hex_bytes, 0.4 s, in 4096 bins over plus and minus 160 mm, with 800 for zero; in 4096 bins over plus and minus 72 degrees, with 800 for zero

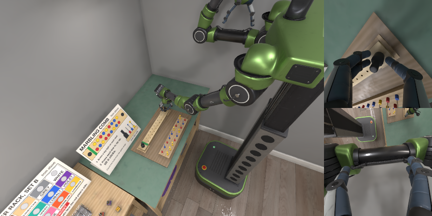R 390 373 916, 0 100 0, -83 0 55, 126, tips 0 -75 146, 12 74 147, -12 74 147. L -70 1042 882, -22 98 -5, 95 22 20, 32, tips 0 25 145, 12 -24 147, -12 -24 147. Base. Camera 1898, -7 76 65, 100 9 0

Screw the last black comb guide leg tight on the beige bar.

8008008008008008000008008008008008008008008008008177EC8048006E02DEBF3800800800800800800800800800800800800
